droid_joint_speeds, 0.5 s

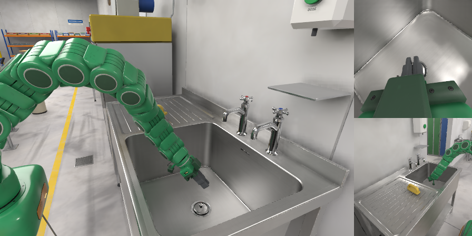R joints -17 16 22 27 -132 15 134, 766 -87 144, 55 -39 -74, -58 -81 0, 6. Camera 406 -640 704, 36 85 -37, 92 -39 0

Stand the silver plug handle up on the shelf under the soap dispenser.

[0.08, 0.03, 0.06, 0.05, -0.58, -0.01, 0.15, 0.40]
